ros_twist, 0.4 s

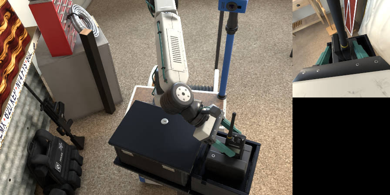R 676 255 1216, 19 80 -57, 97 -23 1, 70. Camera 1169 170 1952, -64 -22 -73, -22 97 -11

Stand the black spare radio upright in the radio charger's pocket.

twist: {linear: {x: -0.005, y: -0.019, z: 0.018}, angular: {x: 0.00, y: 0.00, z: 0.00}}
gripper: {position: 0.088}
